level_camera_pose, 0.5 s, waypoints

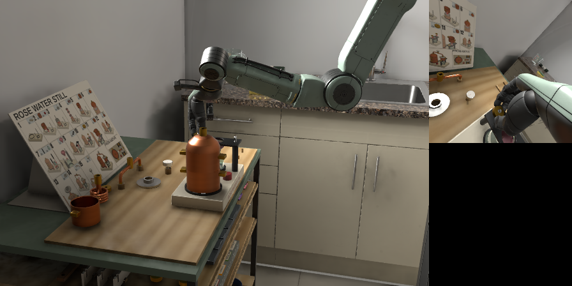R -44 489 1476, 0 100 0, -20 0 98, 18, tips 14 37 148, 31 74 150, 8 75 150, -14 51 67. Base. Camera 1504, 0 33 94, 100 -1 0
R489622619500600500480500598018t500500500i500500500m500500500r500500500 B500500500

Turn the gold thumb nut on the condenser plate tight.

R489622619500600500480500598024t500496500i500504500m499504500
